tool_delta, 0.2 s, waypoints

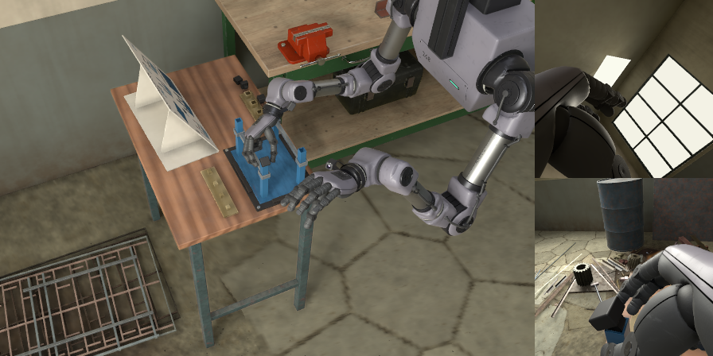R 0 1395 1251, 19 75 -63, -93 -7 -36, 40, tips 15 20 125, 23 76 126, 5 75 125, -11 40 66, -27 38 59. L 75 1039 781, -61 43 -67, 39 90 22, 96, tips 15 12 123, 26 -105 124, 5 -106 125, -16 -106 122, -40 -102 103. Base. Camera 1569, 1 76 65, 100 -1 0

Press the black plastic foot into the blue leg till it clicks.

R507501499506482501498t500500500i500498500m500499500r500500499l500500501 L499499500 B500500500
